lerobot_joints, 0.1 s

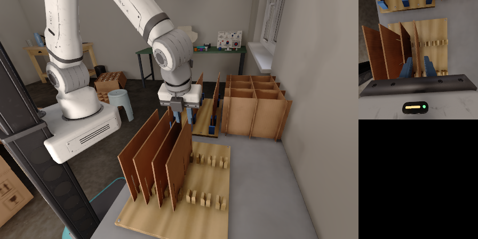R joints 87 25 112 22 50 -121, 153 -462 230, 29 10 -95, 32 -95 0, 28. Torso joints 524. Base. Camera -224 -718 502, 69 51 -52, 56 -82 -6
{"j1.pos": 86.6, "j2.pos": 25.3, "j3.pos": 111.7, "j4.pos": 22.5, "j5.pos": 50.2, "j6.pos": -120.9, "grip.pos": 25, "t1.pos": 523.6, "forward.pos": 0.0, "left.pos": 0.0, "turn_left.pos": 0.0}

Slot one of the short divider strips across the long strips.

{"j1.pos": 86.4, "j2.pos": 27.2, "j3.pos": 112.5, "j4.pos": 23.4, "j5.pos": 47.7, "j6.pos": -122.2, "grip.pos": 25, "t1.pos": 523.6, "forward.pos": 0.0, "left.pos": 0.0, "turn_left.pos": 0.0}
